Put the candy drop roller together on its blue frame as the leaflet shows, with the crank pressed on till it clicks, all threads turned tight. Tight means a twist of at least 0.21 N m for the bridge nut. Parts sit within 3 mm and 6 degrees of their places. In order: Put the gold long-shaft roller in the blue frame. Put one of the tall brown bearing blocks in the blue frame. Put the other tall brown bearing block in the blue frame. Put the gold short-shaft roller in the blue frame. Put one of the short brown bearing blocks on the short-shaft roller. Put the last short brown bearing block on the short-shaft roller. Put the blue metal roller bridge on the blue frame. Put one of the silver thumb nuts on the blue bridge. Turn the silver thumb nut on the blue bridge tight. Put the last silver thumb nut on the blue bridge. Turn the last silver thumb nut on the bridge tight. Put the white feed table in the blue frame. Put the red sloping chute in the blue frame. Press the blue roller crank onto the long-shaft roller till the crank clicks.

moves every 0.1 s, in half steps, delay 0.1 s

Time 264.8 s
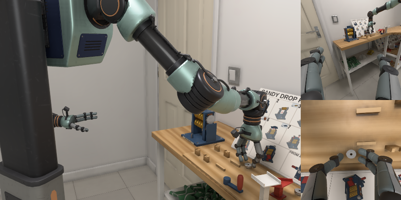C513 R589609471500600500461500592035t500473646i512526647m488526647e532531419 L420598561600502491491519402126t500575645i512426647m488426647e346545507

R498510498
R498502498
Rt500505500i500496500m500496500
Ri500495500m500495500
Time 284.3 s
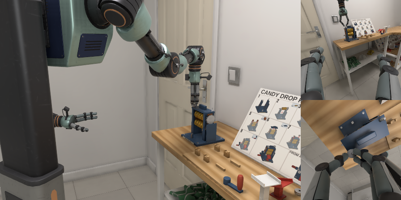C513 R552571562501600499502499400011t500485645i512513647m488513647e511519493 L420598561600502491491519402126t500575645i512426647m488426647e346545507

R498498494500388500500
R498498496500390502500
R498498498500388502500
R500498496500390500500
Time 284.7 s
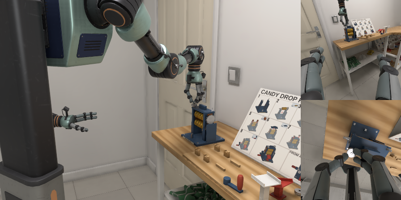C513 R551571561500600500576500435010t500485645i512513647m488513647e511520492 L419598561600502491491519402126t500575645i512426647m488426647e346545507

R500498494500390500500
R498498494500392500500
R500498494500388500500
R500498494500388500500
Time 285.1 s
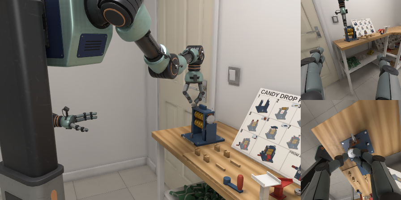C513 R551571561500600500599500511010t500485645i512513647m488513647e511520492 L419598561600502491491519402126t500575645i512426647m488426647e346545507

R502498494500390500500
R502500496500388500500
R502500496500390500500
R502498496500390500500
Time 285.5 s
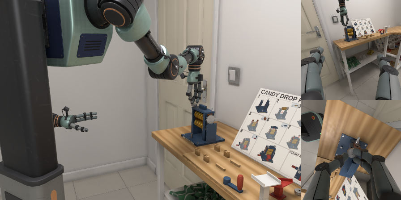C513 R551571560501600500558500581010t500485645i512513647m488513647e511521491 L419598561600502491491519402126t500575645i512426647m488426647e346545507

R502498496498388500500
R504498496498388500500
R502498498500392500500
R502498498500392500500
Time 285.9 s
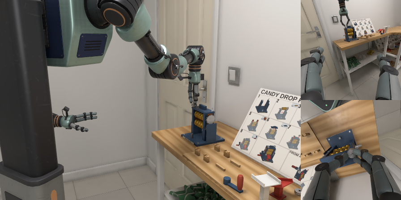C513 R552571560500600500479501598010t500485645i512513647m488513647e511520492 L419598561600502491491519402126t500575645i512426647m488426647e346545507

R502498498500388500500
R502496500500390500500
R502498500500390500500
R500498500500390500500
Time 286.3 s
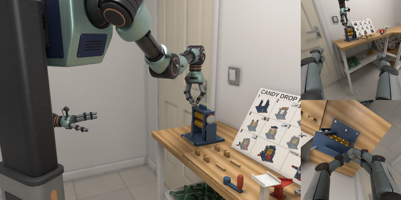C513 R552571560500600500414500551010t500485645i512513647m488513647e512520492 L419598561600502491491519402126t500575645i512426647m488426647e346545507

R500498500500390500500
R500498500500396500500
R500506498500438500500
R498510498500484500500
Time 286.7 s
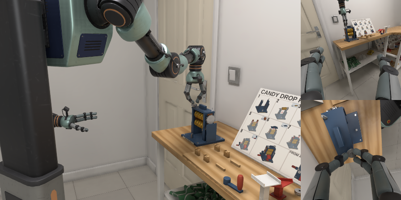C513 R552571561500600500402500481010t500485645i512513647m488513647e512519492 L419598561600502491491519402126t500575645i512426647m488426647e346545507

R498508496500542500500
R500506494500588500500i500501500
R500506494500610500500
R500506496500612500500i500503501m500501501
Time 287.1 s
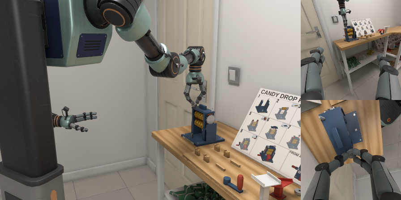C513 R552572561500600500401500485010t500485645i512512646m488513646e512519492 L419598561600502491491519402126t500575645i512426647m488426647e346545507

R500506496500614500500
R500506494500614500500i500503501
R500506494500612500500m500502501
R500506494500614500500i500504501
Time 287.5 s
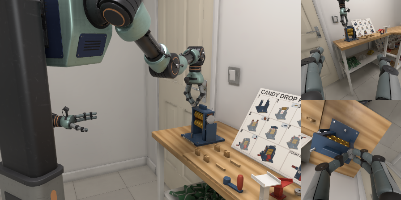C513 R552572560500600500429500570010t500485645i512512646m488513646e512520492 L419598561600502491491519402126t500575645i512426647m488426647e346545507

R498506494500616500500
R498506494500614500500
R498506496500614500500i500504502m500502501
R498506496500614500500
